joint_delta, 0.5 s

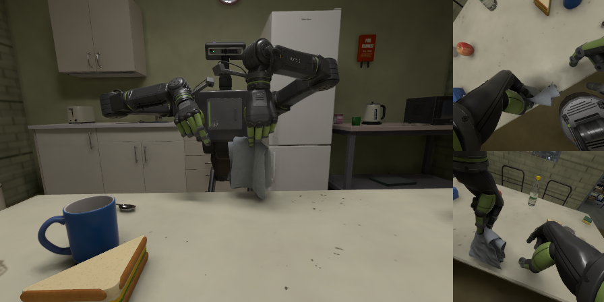R joints 91 38 -81 117 -125 65 -92, 495 -13 916, 9 43 -90, 99 8 14, 24, tips 15 20 124, 15 74 125, 6 43 74, -10 40 66, -22 39 59. L joints 109 29 -98 84 99 -89 59, 500 113 911, -48 -4 -88, -87 -7 48, 0, tips 10 -37 124, 17 -49 125, 7 -45 63, -10 -43 55, -22 -42 51. Torso joints 263. Camera 1056 93 989, -98 -9 -18, -9 100 -2

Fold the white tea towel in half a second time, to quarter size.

R498473501492487506519499t500500500i500500500m500500500r500500500l501500500 L500500500500500500500501t507483495i502515494m500500500r500500500l501501501
